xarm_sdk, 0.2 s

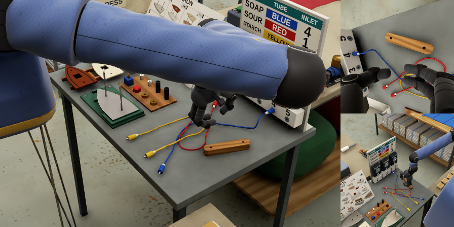R 685 -86 912, 38 9 -92, -93 3 -38, 27, tips 0 -26 159, 15 24 160, -15 25 160. Camera -26 -1113 1827, 38 72 -59, 89 -46 0
arm.set_servo_cartesian([684.5, -86.0, 911.6, -157.8, 5.6, -89.8])
arm.set_gripper_position(153)
arm.move_thumb(0.0, -25.6, 158.6)
arm.move_index(15.2, 24.2, 160.0)
arm.move_middle(-15.2, 24.6, 159.8)

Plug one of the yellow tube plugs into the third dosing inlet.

arm.set_servo_cartesian([636.4, -80.8, 909.2, -158.7, -2.0, -69.8])
arm.move_thumb(0.0, -26.3, 158.5)
arm.move_index(15.2, 24.4, 159.6)
arm.move_middle(-15.2, 24.5, 159.9)
